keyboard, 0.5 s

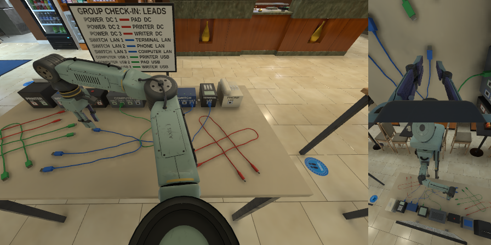R -417 426 420, 0 100 1, 17 -1 99, 31. Base. Head 0 46. Camera 1295, 0 72 70, 100 0 0

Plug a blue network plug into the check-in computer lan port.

> f39 w1 q1
